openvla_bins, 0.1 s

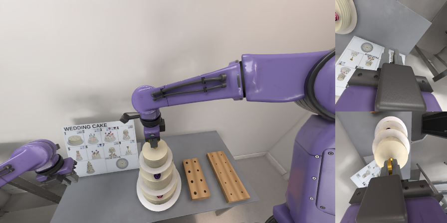R -56 127 455, 0 77 64, 15 63 -76, 11. L -409 294 478, 0 77 63, -93 24 -29, 15. Base. Camera 830, 0 -77 -63

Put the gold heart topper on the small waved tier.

128 130 129 128 128 128 0 128 128 128 128 128 128 41 128 128 128
